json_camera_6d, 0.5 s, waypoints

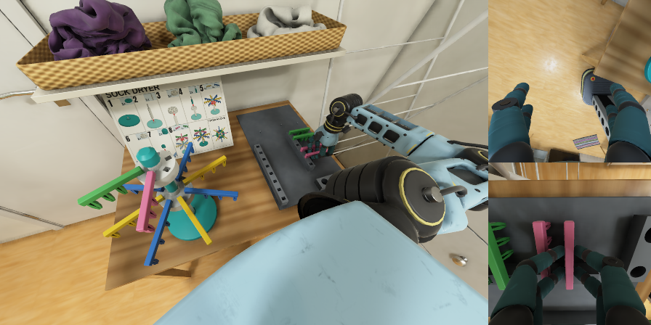R 297 -38 674, -6 60 79, 31 77 -56, 9, tips 18 -13 131, 19 13 132, -19 13 132, -19 -14 131. L -484 251 231, 0 59 81, 79 -50 36, 112, tips 19 66 131, 19 -66 131, -19 -66 131, -19 66 131. Base. Head -38 54. Camera 572, 0 -59 -81
{"right": {"position": [0.297, -0.038, 0.674], "rotation": [0.948, -0.211, 0.237, 0.311, 0.768, -0.560], "gripper": 0.009, "thumb": [0.018, -0.013, 0.131], "index": [0.019, 0.013, 0.132], "middle": [-0.019, 0.013, 0.132], "ring": [-0.019, -0.014, 0.131]}, "left": {"position": [-0.484, 0.251, 0.231], "rotation": [-0.616, -0.637, 0.464, 0.788, -0.499, 0.361], "gripper": 0.112, "thumb": [0.019, 0.066, 0.131], "index": [0.019, -0.066, 0.131], "middle": [-0.019, -0.066, 0.131], "ring": [-0.019, 0.066, 0.131]}, "base": [0.000, 0.000, 0.000], "head": [-0.663, 0.943]}

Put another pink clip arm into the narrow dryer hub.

{"right": {"position": [0.272, -0.057, 0.638], "rotation": [0.909, -0.296, 0.293, 0.412, 0.741, -0.529], "gripper": 0.000, "thumb": [0.018, 0.003, 0.124], "index": [0.019, -0.012, 0.118], "middle": [-0.019, -0.012, 0.118], "ring": [-0.019, 0.010, 0.119]}, "left": {"position": [-0.484, 0.251, 0.231], "rotation": [-0.616, -0.637, 0.464, 0.788, -0.499, 0.361], "gripper": 0.112, "thumb": [0.019, 0.066, 0.131], "index": [0.019, -0.066, 0.131], "middle": [-0.019, -0.066, 0.131], "ring": [-0.019, 0.066, 0.131]}, "base": [0.000, 0.000, 0.000], "head": [-0.662, 0.943]}
